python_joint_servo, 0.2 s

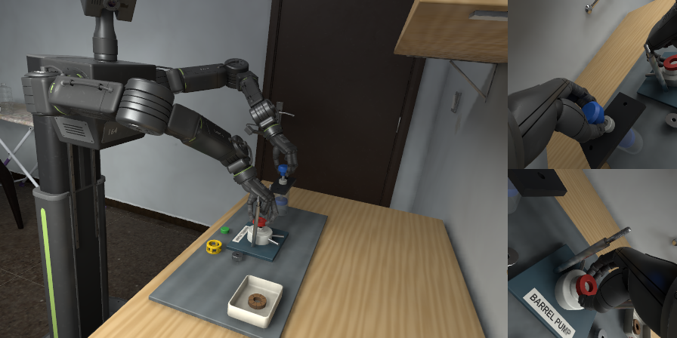R joints 96 13 -118 92 53 -63 86, 565 -3 77, 2 -14 -99, 99 14 0, 31, tips 12 19 104, 20 63 105, 5 62 106, -8 36 47, -18 35 43. L joints 111 52 -125 110 57 -36 59, 571 185 163, 12 -4 -99, -93 34 -13, 18, tips 12 -22 104, 20 -56 106, 5 -51 104, -8 -36 47, -18 -35 42. Torso joints 758. Base. Camera 803 -817 503, -30 90 -32, 93 34 10
right.servo_j([1.670, 0.221, -2.057, 1.605, 0.917, -1.097, 1.504])
right.gripper.move(0.031)
right.move_thumb(0.012, 0.019, 0.104)
right.move_index(0.020, 0.063, 0.105)
right.move_middle(0.005, 0.062, 0.106)
right.move_ring(-0.008, 0.036, 0.047)
right.move_little(-0.018, 0.035, 0.043)
left.servo_j([1.941, 0.902, -2.178, 1.916, 0.987, -0.637, 1.026])
left.gripper.move(0.018)
left.move_thumb(0.012, -0.022, 0.104)
left.move_index(0.020, -0.056, 0.106)
left.move_middle(0.005, -0.051, 0.104)
left.move_ring(-0.008, -0.036, 0.047)
left.move_little(-0.018, -0.035, 0.042)
torso.move(0.758)
base.move(0.000, 0.000, 0.000)

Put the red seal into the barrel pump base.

right.servo_j([1.656, 0.227, -2.048, 1.591, 0.903, -1.094, 1.494])
right.gripper.move(0.016)
right.move_thumb(0.012, 0.029, 0.102)
right.move_index(0.019, 0.060, 0.105)
right.move_middle(0.005, 0.052, 0.103)
right.move_ring(-0.008, 0.035, 0.047)
left.servo_j([1.943, 0.903, -2.178, 1.917, 0.988, -0.638, 1.026])
left.gripper.move(0.003)
left.move_thumb(0.013, -0.033, 0.102)
left.move_index(0.019, -0.048, 0.103)
left.move_middle(0.005, -0.049, 0.103)
left.move_ring(-0.009, -0.036, 0.047)
